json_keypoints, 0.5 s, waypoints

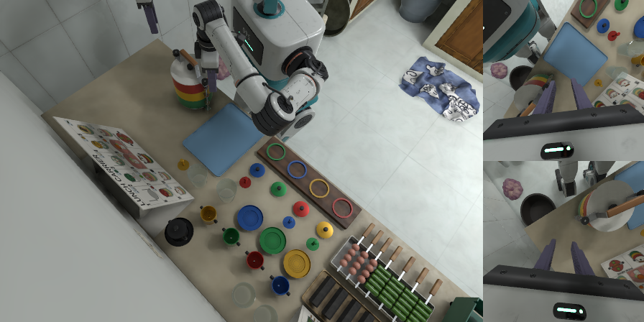R 395 -241 259, 0 0 -100, 35 94 0, 40. L 320 88 259, 0 0 -100, 47 88 0, 39. Base. Camera 568 676 1045, -23 -34 -91, -88 48 4
{"right": {"points": [395.2, -241.1, 378.9, 384.4, -269.2, 258.9, 405.6, -213.0, 258.9]}, "left": {"points": [319.7, 87.6, 379.4, 333.7, 114.0, 259.4, 306.0, 61.4, 259.4]}, "base": [0.0, 0.0, 0.000]}

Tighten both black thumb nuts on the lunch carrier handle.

{"done": true}
